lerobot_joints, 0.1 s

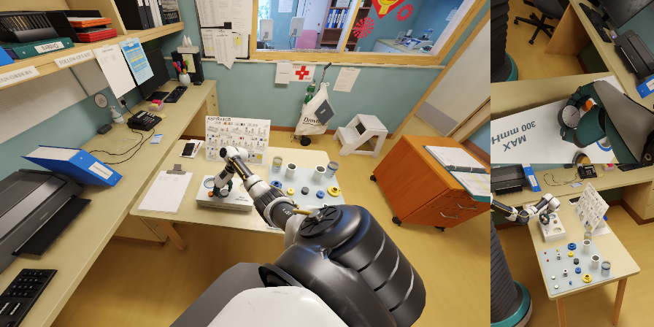R joints 30 22 62 55 -94 -89, 484 -313 855, 0 -1 -100, 15 99 -1, 38, tips 15 21 124, 24 74 125, 6 74 125, -10 40 64, -21 39 58. Torso joints 457. Base. Head -43 45. Camera 52 -59 1561, 52 -48 -71, -68 -73 0
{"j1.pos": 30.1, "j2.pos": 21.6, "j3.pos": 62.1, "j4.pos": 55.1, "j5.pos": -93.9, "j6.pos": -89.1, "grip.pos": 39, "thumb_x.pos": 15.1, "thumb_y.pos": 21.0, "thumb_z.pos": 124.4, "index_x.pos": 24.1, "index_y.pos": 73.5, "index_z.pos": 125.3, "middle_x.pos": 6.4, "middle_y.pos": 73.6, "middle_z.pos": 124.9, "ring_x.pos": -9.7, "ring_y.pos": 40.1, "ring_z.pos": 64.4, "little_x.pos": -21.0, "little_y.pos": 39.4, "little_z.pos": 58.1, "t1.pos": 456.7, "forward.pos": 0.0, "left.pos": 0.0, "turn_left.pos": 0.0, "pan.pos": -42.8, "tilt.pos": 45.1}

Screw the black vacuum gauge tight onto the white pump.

{"j1.pos": 18.2, "j2.pos": 23.9, "j3.pos": 78.7, "j4.pos": 54.8, "j5.pos": -79.0, "j6.pos": -61.3, "grip.pos": 23, "thumb_x.pos": 16.7, "thumb_y.pos": 38.6, "thumb_z.pos": 119.8, "index_x.pos": 23.1, "index_y.pos": 62.5, "index_z.pos": 123.3, "middle_x.pos": 6.4, "middle_y.pos": 63.6, "middle_z.pos": 122.9, "ring_x.pos": -9.8, "ring_y.pos": 40.1, "ring_z.pos": 61.4, "little_x.pos": -20.0, "little_y.pos": 39.4, "little_z.pos": 55.1, "t1.pos": 456.7, "forward.pos": 0.1, "left.pos": -0.1, "turn_left.pos": 0.0, "pan.pos": -42.8, "tilt.pos": 45.1}
